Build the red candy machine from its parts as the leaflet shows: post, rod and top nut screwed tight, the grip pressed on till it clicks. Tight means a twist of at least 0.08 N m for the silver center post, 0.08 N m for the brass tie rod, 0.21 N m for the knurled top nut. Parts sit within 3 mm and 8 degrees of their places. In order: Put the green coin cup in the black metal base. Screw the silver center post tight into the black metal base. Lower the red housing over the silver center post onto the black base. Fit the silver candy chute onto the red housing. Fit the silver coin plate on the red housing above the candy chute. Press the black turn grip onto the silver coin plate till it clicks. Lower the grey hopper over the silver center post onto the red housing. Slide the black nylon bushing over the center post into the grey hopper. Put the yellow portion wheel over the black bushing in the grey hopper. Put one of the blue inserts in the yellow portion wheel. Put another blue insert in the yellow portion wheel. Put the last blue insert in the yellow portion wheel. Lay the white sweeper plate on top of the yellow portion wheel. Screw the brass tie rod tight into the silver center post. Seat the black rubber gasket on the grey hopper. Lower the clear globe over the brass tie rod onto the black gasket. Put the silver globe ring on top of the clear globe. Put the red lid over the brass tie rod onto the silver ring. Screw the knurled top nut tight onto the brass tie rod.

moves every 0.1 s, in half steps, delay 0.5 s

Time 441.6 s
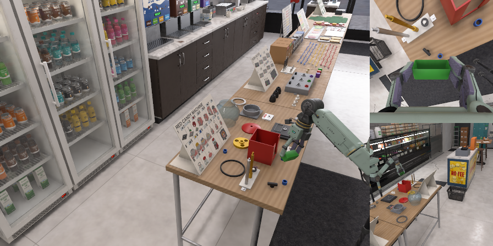C532 R616703508470595503581524553079e670680430

R527498609526492521500e447508551
R527498609526492521500e439512564
R527496611525492519500e442504573
R527498609525492519500e441506584
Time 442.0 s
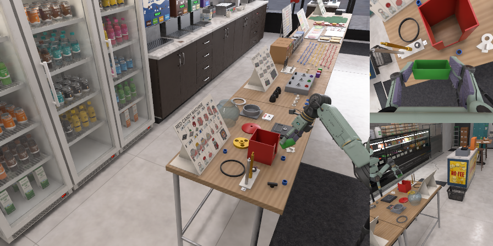C532 R621703528457589513574527561079e664678436

R527500611527494519500e447504591
R529502610527494519500e448508599
R531510608527494519500e459502600
R529522604527494519500e462512603
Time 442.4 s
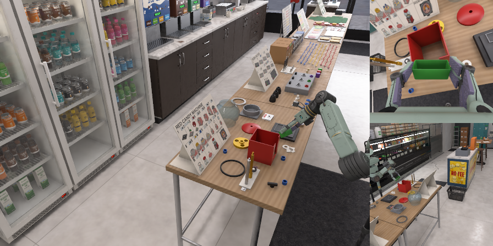C532 R627702554442577526565525572079e652679449

R529538596527496519500e464526602
R529552589527496519500e471524600
R528562588529496518500
R530566585528496516500
